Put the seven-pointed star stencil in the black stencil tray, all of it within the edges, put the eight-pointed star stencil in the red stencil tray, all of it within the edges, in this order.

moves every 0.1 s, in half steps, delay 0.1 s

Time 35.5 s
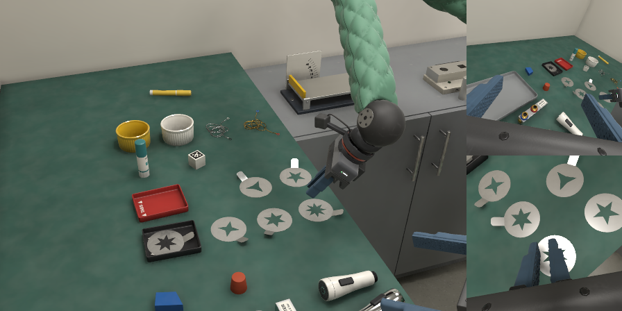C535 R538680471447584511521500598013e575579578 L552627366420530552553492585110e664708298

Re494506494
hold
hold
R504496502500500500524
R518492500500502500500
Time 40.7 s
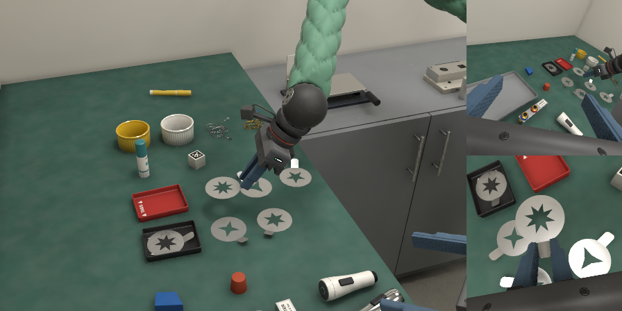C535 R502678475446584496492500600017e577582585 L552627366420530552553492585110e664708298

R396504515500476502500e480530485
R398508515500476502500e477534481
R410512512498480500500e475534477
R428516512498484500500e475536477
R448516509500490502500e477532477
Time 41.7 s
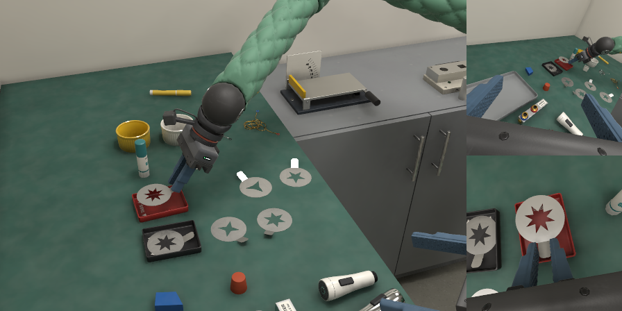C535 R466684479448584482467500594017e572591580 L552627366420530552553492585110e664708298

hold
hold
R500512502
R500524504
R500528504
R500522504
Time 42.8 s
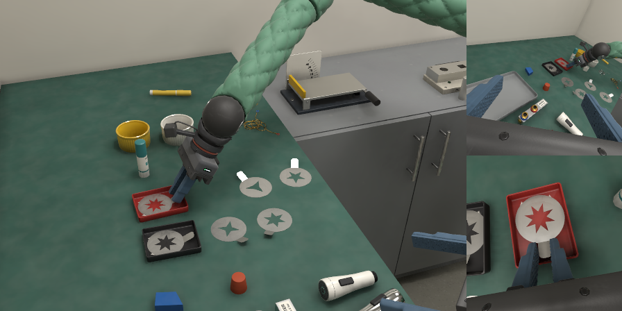C535 R466691480449584482467500594017e570596580 L552627366420530552553492585110e664708298

hold
R502496502500500500514
hold
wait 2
R502494502
R504480502
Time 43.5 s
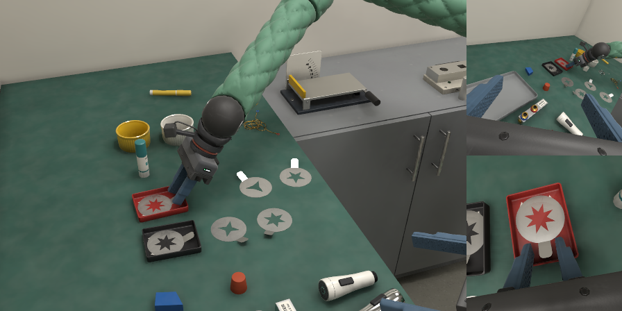C535 R466691480449584482467500594031e570596580 L552628366420530552553492585110e664708298

R508460502500500500516e500488494
R514438506e508474502
R524424509500500500520e514470512
R536414515e523468523
R546414517500498500522e527466527
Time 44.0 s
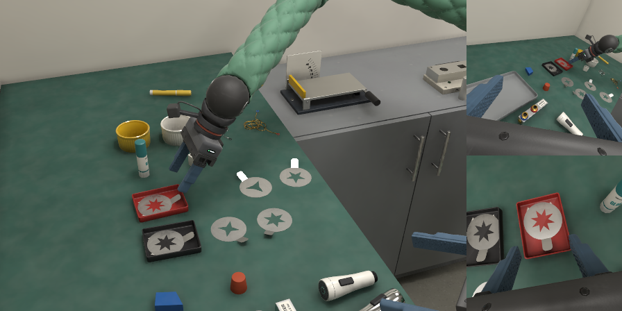C535 R470678481449584482467500594067e573589583 L552627366420530552553492585110e664708298

R549424519e529472529
R548434517500500500522e527476525
R542448517e521482519
R534460513
R520478507
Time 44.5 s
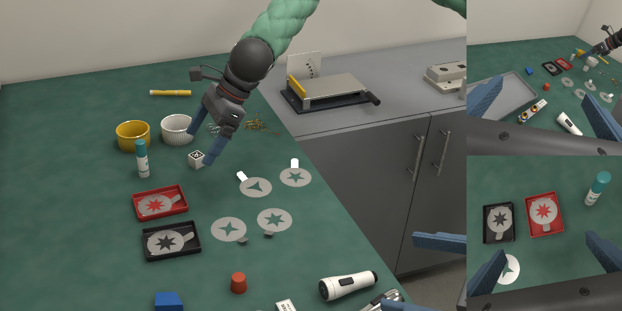C535 R481661485448584482467500594110e583580592 L552627366420530552553492585110e664708298

hold
hold
R500498502
hold
hold
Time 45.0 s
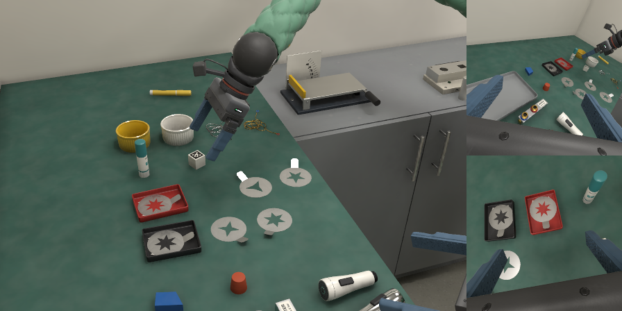C535 R482659485448584482467500594110e584579594 L552628366420530552553492585110e664708298

R504496502
hold
hold
hold
hold
hold
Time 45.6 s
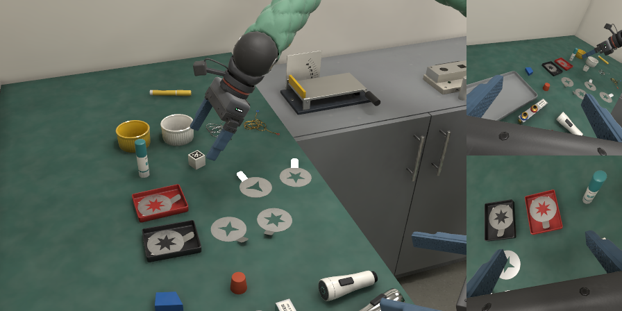C535 R483659485448584482467500594110e584579594 L552627366420530552553492585110e664708298

hold
hold
hold
hold
hold
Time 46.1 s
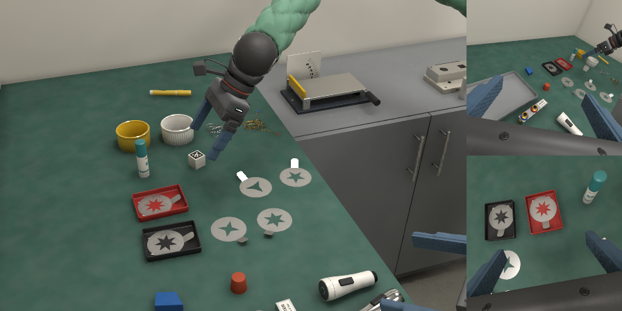C535 R483659485448584482467500594110e584579594 L552627366420530552553492585110e664708298

done
